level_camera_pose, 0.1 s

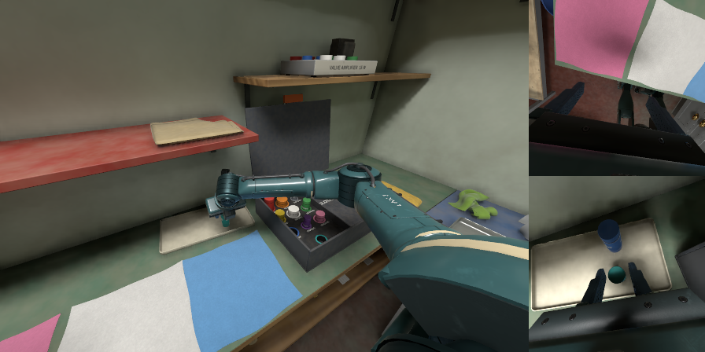R -138 437 504, -24 82 51, 90 0 43, 41. L -390 287 15, 0 100 0, 84 0 55, 110. Base. Head -33 30. Camera 497, 0 50 87, 100 0 0
R465609376476582551590500543041 L403572254500600500584500555110 B500500500 E500500

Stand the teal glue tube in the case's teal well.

R465609376476582551590500543035 E500501
